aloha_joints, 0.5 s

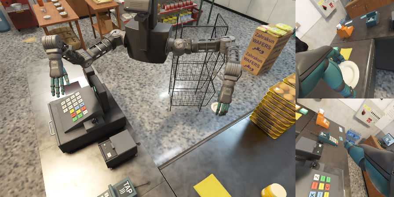R joints 77 24 -21 72 50 -103 -7, 663 -264 1239, 0 1 -100, 89 45 1, 29, tips 55 104 74, 26 141 100, 5 154 102, -18 145 98. L joints 53 106 -46 104 99 -58 4, 457 570 1116, 1 0 -100, -100 -1 -1, 81, tips 15 4 124, 21 -93 125, 4 -93 125, -13 -90 122. Torso joints 342. Base. Camera 1191 381 1861, -66 -21 -72, -31 95 0
[0.919, 1.842, -0.800, 1.807, 1.725, -1.014, 0.062, 0.85, 0.015, 0.004, 0.124, 0.021, -0.093, 0.125, 0.004, -0.093, 0.125, -0.013, -0.090, 0.122, 1.344, 0.427, -0.360, 1.254, 0.866, -1.806, -0.116, 0.30, 0.055, 0.104, 0.074, 0.026, 0.141, 0.100, 0.005, 0.154, 0.102, -0.018, 0.145, 0.098, 0.342, 0.000, 0.000, 0.000]

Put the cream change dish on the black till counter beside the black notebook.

[0.948, 1.734, -0.481, 1.870, 1.671, -1.361, 0.233, 0.70, 0.015, -0.008, 0.125, 0.021, -0.085, 0.126, 0.004, -0.090, 0.125, -0.012, -0.089, 0.122, 1.345, 0.427, -0.360, 1.254, 0.866, -1.806, -0.116, 0.30, 0.055, 0.104, 0.074, 0.027, 0.144, 0.096, 0.005, 0.154, 0.102, -0.018, 0.144, 0.098, 0.342, 0.000, 0.000, 0.000]
